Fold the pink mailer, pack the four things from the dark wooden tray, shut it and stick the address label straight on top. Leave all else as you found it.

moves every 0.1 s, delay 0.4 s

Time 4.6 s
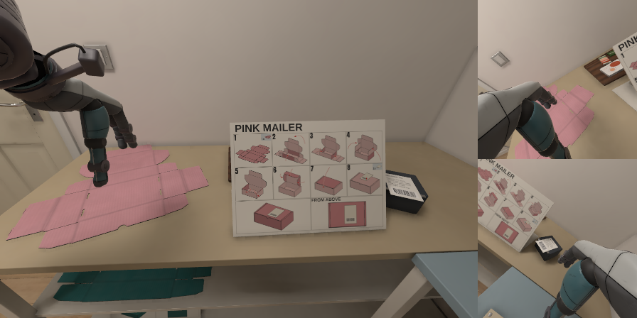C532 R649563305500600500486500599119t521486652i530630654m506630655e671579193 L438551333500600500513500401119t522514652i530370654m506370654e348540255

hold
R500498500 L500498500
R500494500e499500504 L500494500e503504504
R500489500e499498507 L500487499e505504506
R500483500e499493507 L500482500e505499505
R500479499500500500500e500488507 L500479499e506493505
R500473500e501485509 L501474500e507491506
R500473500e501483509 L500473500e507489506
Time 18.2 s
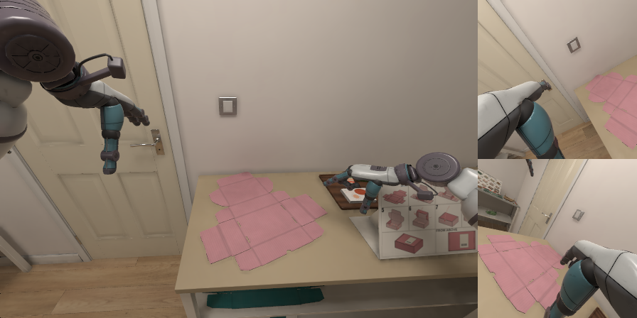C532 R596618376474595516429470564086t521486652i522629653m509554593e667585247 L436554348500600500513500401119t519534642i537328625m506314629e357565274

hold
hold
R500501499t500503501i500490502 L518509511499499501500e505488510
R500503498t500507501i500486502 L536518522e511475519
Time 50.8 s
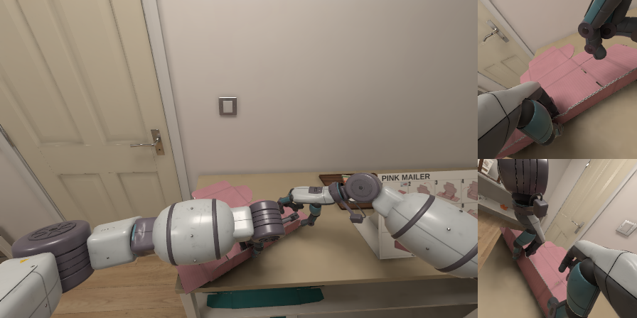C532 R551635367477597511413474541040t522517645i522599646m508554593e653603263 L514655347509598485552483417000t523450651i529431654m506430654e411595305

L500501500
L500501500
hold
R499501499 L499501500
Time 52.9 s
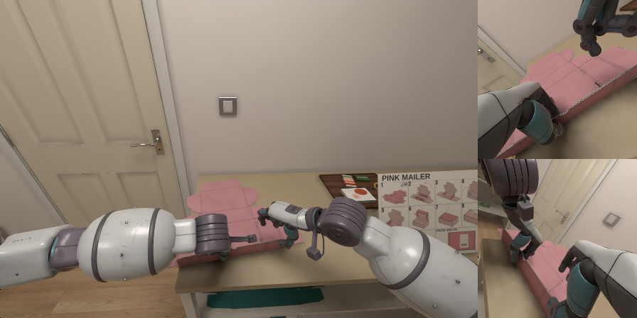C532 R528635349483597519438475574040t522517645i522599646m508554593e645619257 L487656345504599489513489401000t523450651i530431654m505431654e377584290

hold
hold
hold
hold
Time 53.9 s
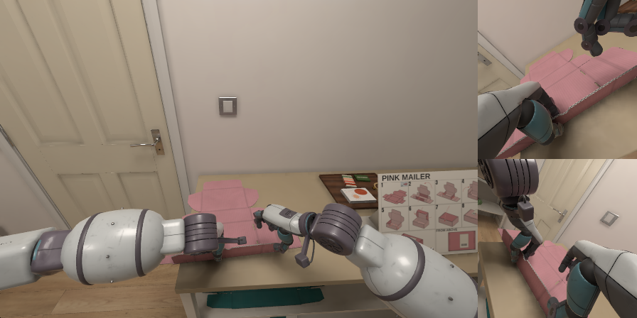C532 R526634347484597520441474576040t522517645i522599646m508554593e643621257 L484656346504599490509489401000t523450651i530431654m505431654e375583288

R511501518500494500500 L500499500t501500500i501499500m500499500
R510501518500494500500 L500499500t500500499i500499500
R510500518501494500500 L499498501499500500500t499499499i500499500m500499499
R511500518501494500500 L499498502498500500500t499500500i500499500m500498500
R511501517500494500500 L500499502498500500500t499504500i500495500m500494500
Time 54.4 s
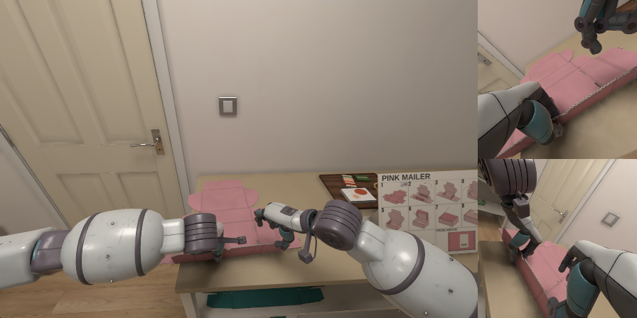C532 R528634351483597519437475573040t522517645i522599646m508554593e645618259 L484656346504599490509489401002t523452652i530430654m506430654e375583288

R511503517500494500500 L500499502498500500500t499511501i500490500m500489500
R512504516501495500500 L500499502498499500500t499517501i500485500m500485500
R512504515501495500500 L500499502498499500500t499520501i500482500m500488501
R513505514502496499500 L500499501498500500500t499521500i500486500m500490501
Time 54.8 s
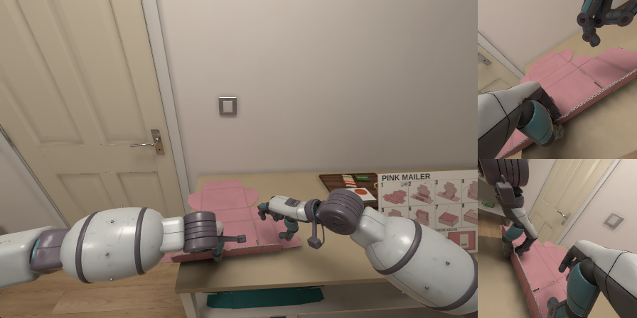C532 R532634357482597518431474568040t522517645i522599646m508554593e647614261 L484655346504599488509488401005t523454652i530428654m505429654e375583288

R513505514502497499500 L500499502498500500500t500514499i500491500m500491500
R513507513502497499500 L500499502t500508500i500494500m500490500
R513507513502497499500 L500499502499500500500t500505500i500493500m500489500
R513508512502497499500 L500499501498500500500t500507501i500491500m500489500
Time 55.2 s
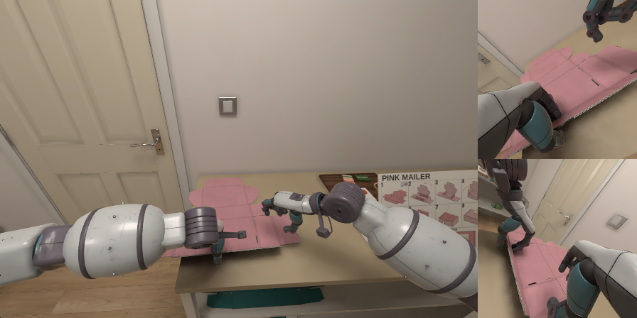C532 R537636365481597518425474561040t522517645i522599646m508554593e649609264 L484655347504599486510485402042t521473653i530410654m505413654e376582289

R513508512502497499500 L500499501498499500500t500509500i500489500m500489500
R514508512502497499500 L500499502t500510500i500489500m500489500
R513508512502498499500 L500498502498500501500t500508500i500492500
R513508512502498499500 L500498502
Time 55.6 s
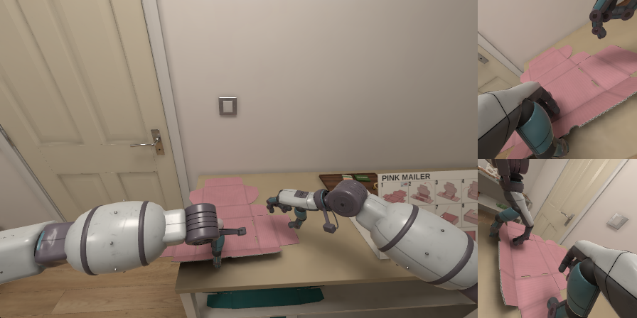C532 R543639370482596520422473557040t522517645i522599646m508554593e650607264 L484654347504599483510483402065t521485653i530400654m505400654e376581289

R513509512503497499500 L500499502498500500500
R512511511503497498500 L499499502
R510514509502498498500 L499499502499499500500
R507516507502499498500 L499499501498499500500
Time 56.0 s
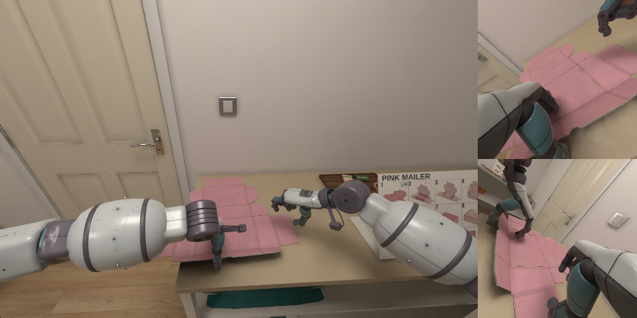C532 R548642375482596521420473553040t522517645i522599646m508554593e650607264 L484654348504598481511481402086t521495653i530389654m505389654e377581290

R505518505503499499500 L500499501
R503519502503500499500 L500498502499500501500
R502518500502500498500 L500499502498500501500
R500515499502500498500 L500499502e502495503
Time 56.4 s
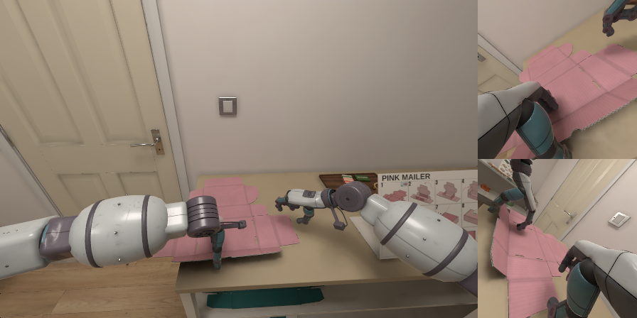C532 R553647380483596524417473549040t522517645i522599646m508554593e650607265 L484653348504598479511479403090t521498653i530387654m505388654e377581291

R500511500 L500499502499499500500
R500507500 L500499501
hold
hold
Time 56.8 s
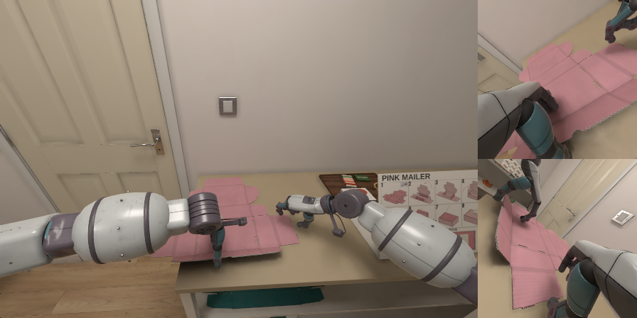C532 R554655381485595527416473548040t522517645i522599646m508554593e649610263 L484653349503597476512476404090t521498653i530387654m505388654e378580292

hold
L499503504500501500500
L497509511500502500500
L497515512499502500500
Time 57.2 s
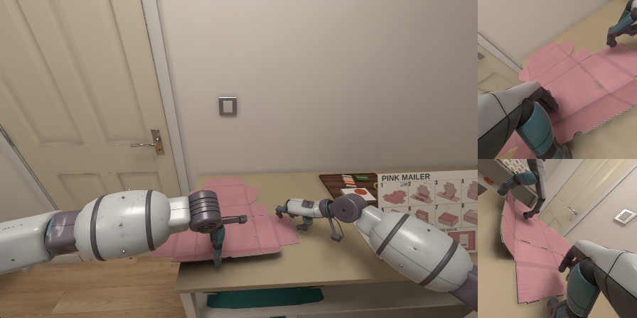C532 R555658381486595528416473547040t522517645i522599646m508554593e648611263 L484653349503597476513475404090t521498653i530387654m505388654e379579292

L498518507
L500519500t501498500
L500520496499500500500i501495500m501497500
L500519495t501495501m501496501
Lt501495501i502494501m501496501
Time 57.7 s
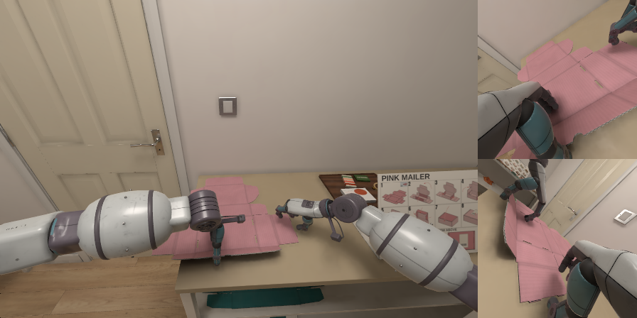C532 R555658381486595529416473547040t522517645i522599646m508554593e648611263 L483656353503597475511475404090t521500653i529390654m505389654e379581293

Li502493501m501495501
Li502492500
L500518497t500496500i502491500m501495501
R500501504 L500517499491501501500t500499500i501502500m500503501
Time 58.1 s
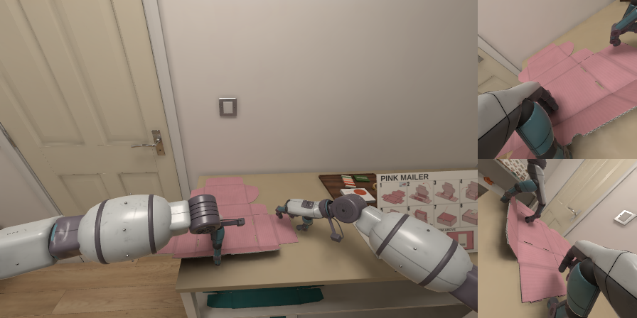C532 R555658382486595529416473547040t522517645i522599646m508554593e648611264 L483657354503598480511480403089t521499653i529391654m505389654e379582293

R500501505 L500516502487501501500t500501500i501504500m500505501
R500501507500501500500 L500516504485501501500i501504500
R500501507 L500516502487501500500i501506500m500505500
R499501506 L499517500489501500500m500505500
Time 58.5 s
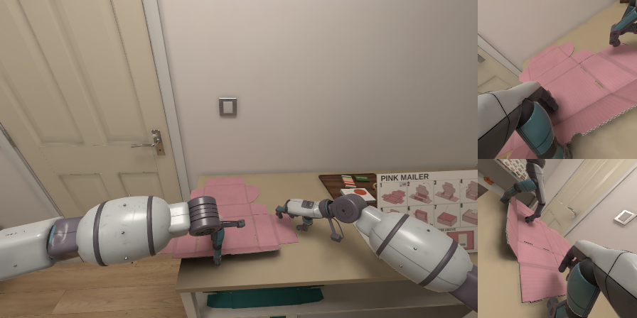C532 R555658382486595529416473547040t522517645i522599646m508554593e648611264 L483657354503598481511481402087t522497653i529390655m506388654e379582293

R500500505 L499517499490501500500t501486501i501507501m501503500
R500500506500501500500 L500517499490501500500t501472501i501514500m501505500
R500501506 L500518499490501500500t502461499i501520499m500508499
R500505505 L499518499491501501500m500507499
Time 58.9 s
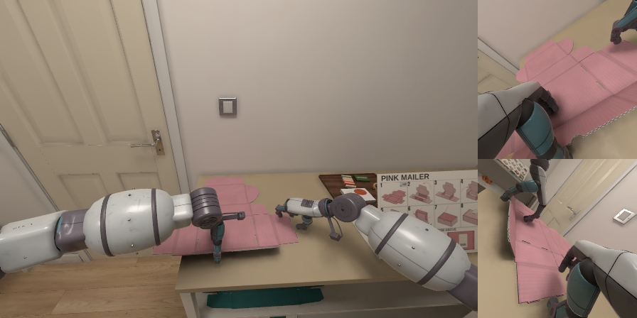C532 R554658383486595529417473548040t522517645i522599646m508554593e648611264 L483656356503596473511473404085t521501653i529396654m505395654e381581294

R500510504 L499514500492500501500t502469496i500515498m500509500
R500511502 L499511498493500500500i500511498m500510501
Lt500496499i500507500m500509503
Lt499504501i500501502
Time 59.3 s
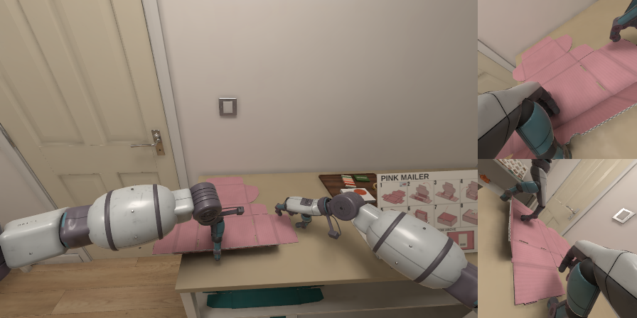C532 R554657385486595529417473549040t522517645i522599646m508554593e647612265 L483657357504594467510467406061t521488654i530410653m506403652e382581295

Rt501499501 Lt499506501i500499502m499501503
Lt499504501m499500503
Rt502498501 Lt499502501
L499508497t499501501i500498502
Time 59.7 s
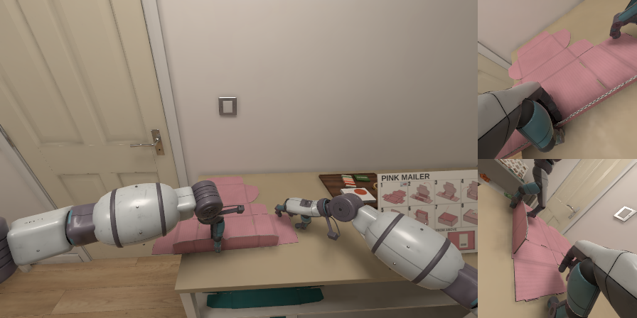C532 R555660385486595529417473549038t521518645i522599646m508554593e646613265 L483658357503593463510463408018t523461651i530426652m506420651e384582296

L499511497t499501501m500498503
L499512497i500497502m500498502
L499513496t500501500
hold
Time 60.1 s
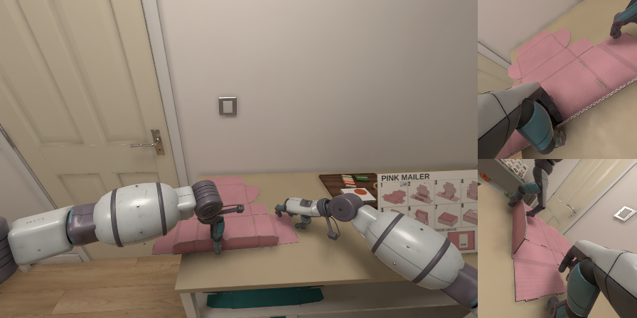C532 R555660385487595529417473549039t522518645i522599646m508554593e646613265 L483659357503593462510462408022t522469653i530428653m506424652e384582296

Rt502497500
Li500494502
hold
Lm500495503
R495503500t502497501 L500513495t500499500
R485503499 L500514495
R480504498
R490504500
R500504501
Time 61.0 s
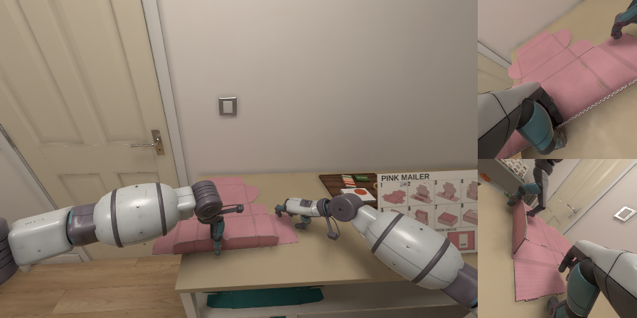C532 R555660385486595529417473549039t522517645i522599646m508554593e646613265 L483659357503593463510462408023t522471653i530430652m506425652e384582296

R501501501t505501500 L500514495
R498498501t505501500
R496494501
R496489501t505503499
